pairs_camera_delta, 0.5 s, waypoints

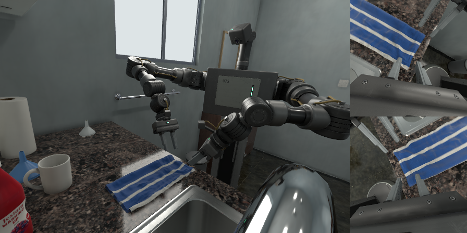R -19 135 717, 25 94 -23, -85 10 -52, 36. L 73 167 638, -61 64 47, 43 -24 87, 36. Camera 396, 7 -95 -29

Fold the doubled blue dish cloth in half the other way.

R: position x=+0 y=+17 z=+6 rotation rx=+0.1 ry=+0.1 rz=+0.0 | L: position x=-3 y=+15 z=+6 rotation rx=+0.0 ry=-0.1 rz=+0.0
